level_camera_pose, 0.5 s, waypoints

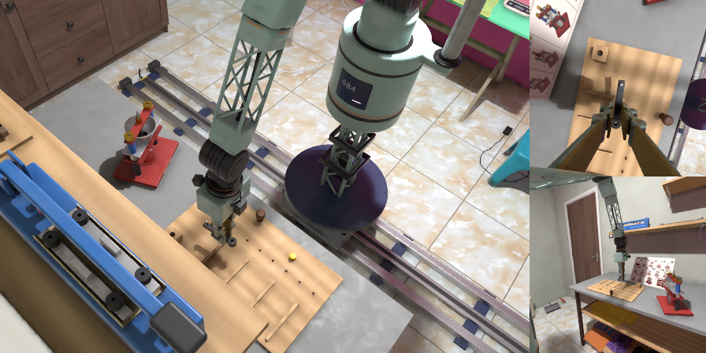R -35 1159 651, -1 100 -1, 58 1 82, 15. Camera 1262, 6 80 59, 100 -7 0
R491790413499600499558501582015

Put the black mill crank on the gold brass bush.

R460768446500600500523500597008
